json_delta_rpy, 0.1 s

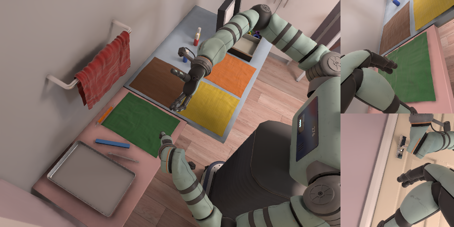R 533 111 469, 46 75 47, -29 63 -72, 81, tips 13 -10 103, 18 89 104, 3 90 105. L 521 146 134, 14 1 -99, -36 93 -4, 81, tips 13 10 103, 18 -89 104, 3 -90 105. Base. Camera 476 481 969, 7 -51 -86, -94 -31 11

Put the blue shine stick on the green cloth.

{"right": {"position": {"x": 18.9, "y": -12.2, "z": -28.2}, "rotation": {"roll": 8.2, "pitch": 15.6, "yaw": -5.2}}}
